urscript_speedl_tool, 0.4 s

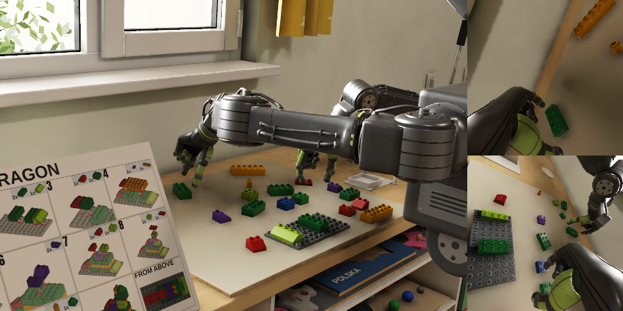R 221 462 1406, 5 100 4, -99 6 -13, 29, tips 15 17 124, 15 77 126, 6 43 74, -10 40 66, -21 39 59. L -81 493 1459, -29 95 -11, 35 0 -94, 53, tips 15 -1 125, 15 -93 125, 6 -44 74, -10 -40 66, -21 -39 60. Base. Camera 558, 2 28 96, 100 -6 0

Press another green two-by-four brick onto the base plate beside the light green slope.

speedl(in_tool([-0.062, 0.004, 0.018, -0.10, 0.08, 0.45]), a=5) # right
rq_move(178) # right
set_thumb([0.000, 0.000, 0.000]) # right
set_index([0.000, 0.000, 0.000]) # right
set_middle([0.000, 0.000, 0.000]) # right
set_ring([0.000, 0.000, 0.000]) # right
set_little([0.000, 0.000, 0.000]) # right
speedl(in_tool([-0.002, -0.029, 0.021, 0.00, -0.04, -0.03]), a=5) # left
rq_move(115) # left
set_thumb([0.000, 0.000, 0.000]) # left
set_index([0.000, 0.000, 0.000]) # left
set_middle([0.000, 0.000, 0.000]) # left
set_ring([0.000, 0.000, 0.000]) # left
set_little([0.000, 0.000, 0.000]) # left
set_base([0.000, 0.000, 0.000])
